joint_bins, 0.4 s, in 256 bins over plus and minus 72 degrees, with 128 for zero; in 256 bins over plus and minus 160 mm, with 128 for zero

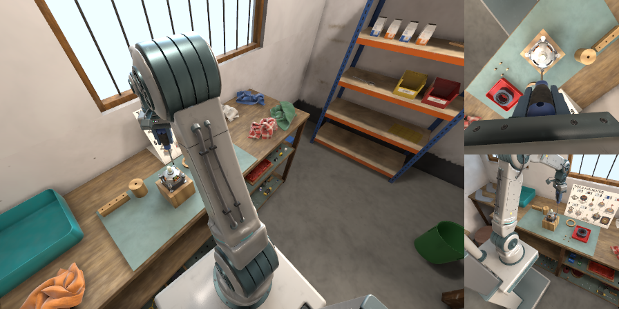R joints 1 20 -5 99 2 61 25, 548 -38 299, -1 0 -100, 52 86 0, 31. Torso joints 589. Base. Camera -14 100 780, 53 -43 -73, -63 -77 0

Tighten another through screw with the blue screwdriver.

139 128 142 128 122 128 51 49 128 128 128 128
